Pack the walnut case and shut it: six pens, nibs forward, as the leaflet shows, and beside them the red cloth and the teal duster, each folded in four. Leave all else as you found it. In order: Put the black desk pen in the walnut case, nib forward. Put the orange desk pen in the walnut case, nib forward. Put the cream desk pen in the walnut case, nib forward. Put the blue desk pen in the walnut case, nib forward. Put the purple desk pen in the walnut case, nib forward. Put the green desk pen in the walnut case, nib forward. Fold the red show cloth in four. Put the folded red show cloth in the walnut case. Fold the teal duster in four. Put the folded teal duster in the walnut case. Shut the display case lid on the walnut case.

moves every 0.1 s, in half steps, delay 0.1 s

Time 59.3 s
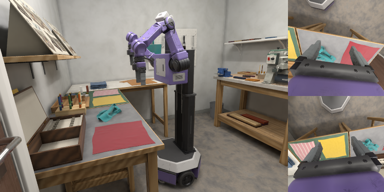C515 R476523583500600500531500405094e479470667 L492547493500600500531500405094e542455550

hold
R500504500 L500504500
R500514500e500514500 L500514500e500514500
R500532500e500532500 L500532500e500532500
R500550500e500550500 L500550500e500550500
R500566500e497562500 L500566500e497560497
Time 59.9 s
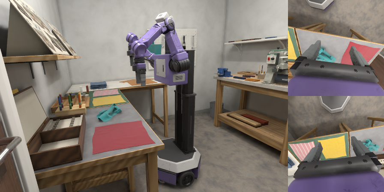C515 R476527583500600500531500405094e479473667 L492550493500600500531500405094e542458550

R500570500e497564500 L500570500e497562497
R500572500e497564500 L500572500e497562497
R500566500e499562501 L500566500e499562499
R500562500e500562500 L500562500e500562500
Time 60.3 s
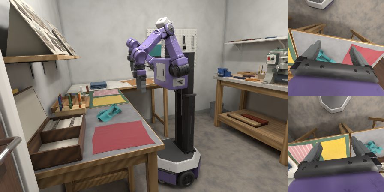C515 R476539583500600500531500405094e478483667 L492562493500600500531500405094e541467549

R500562500e500562500 L500562500e500562500
R500560500e500562500 L500560500e501562501
R500562500e500562500 L500562500e501562501
R500560500e500562500 L500560500e501562501
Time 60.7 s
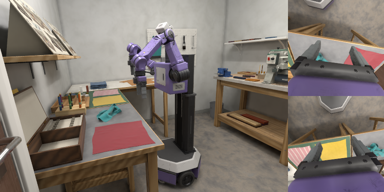C515 R476548583500600500531500405094e478492667 L492571493500600500531500405094e541476549

R500554500e503560500 L500554500e503562503
R500542500e506554500 L500542500e507556505
R500526500 L500526500
hold
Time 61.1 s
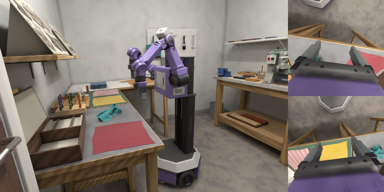C515 R475554583500600500531500405094e479500667 L492577493500600500531500405094e542485550

hold
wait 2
B500500502
B500500507
B500500515
